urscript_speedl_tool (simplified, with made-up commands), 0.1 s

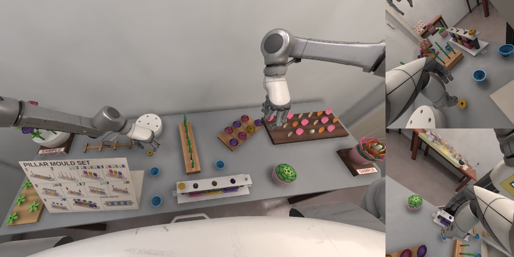R 277 444 356, 0 100 0, 11 0 -99, 58, tips 13 14 134, 26 88 136, 7 88 135, -11 44 71. L -212 672 349, 0 100 0, -100 0 2, 44, tips 14 -21 134, 25 -81 135, 7 -81 135, -11 -44 71. Base. Head -6 55. Camera 785, 0 82 57, 100 0 0

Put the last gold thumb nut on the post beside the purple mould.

right: speedl(in_tool([0.000, 0.000, 0.000, 0.00, 0.00, 0.00]), a=5)
right: rq_move(112)
right: set_thumb([0.000, 0.000, 0.000])
right: set_index([0.000, 0.000, 0.000])
right: set_middle([0.000, 0.000, 0.000])
right: set_ring([0.000, 0.000, 0.000])
left: speedl(in_tool([-0.043, 0.054, 0.170, 0.02, 0.04, 0.35]), a=5)
left: rq_move(147)
left: set_thumb([0.000, 0.000, 0.000])
left: set_index([0.000, 0.000, 0.000])
left: set_middle([0.000, 0.000, 0.000])
left: set_ring([0.000, 0.000, 0.000])
set_base([0.000, 0.000, 0.00])
set_head([0.00, 0.00])
